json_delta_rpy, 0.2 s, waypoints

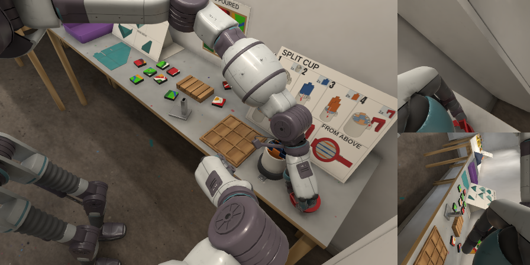R 620 -151 235, 50 51 -70, -66 75 8, 25, tips 21 26 153, 22 90 155, 9 55 93. L 836 -122 39, 16 5 -99, -26 97 0, 16, tips 21 -32 153, 23 -83 155, 9 -54 86. Base. Camera 526 -451 746, 3 65 -76, 100 -5 0

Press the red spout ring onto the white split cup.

{"right": {"position": {"x": -0.2, "y": -0.3, "z": 0.3}, "thumb": {"thumb_x": 0.6, "thumb_y": 0.7, "thumb_z": 0.0}, "index": {"index_x": 0.0, "index_y": -0.1, "index_z": 0.0}, "middle": {"middle_x": 0.0, "middle_y": 0.1, "middle_z": 0.2}}, "left": {"position": {"x": 1.6, "y": -9.5, "z": 34.0}, "rotation": {"roll": 0.0, "pitch": 0.0, "yaw": -3.5}, "grip": 0.01, "thumb": {"thumb_x": 1.0, "thumb_y": -13.6, "thumb_z": -2.9}, "index": {"index_x": 1.8, "index_y": 13.8, "index_z": -3.2}, "middle": {"middle_x": 0.0, "middle_y": 0.0, "middle_z": -4.0}}, "base": {"forward": 0.0, "left": -0.2, "turn_left": 0.0}}
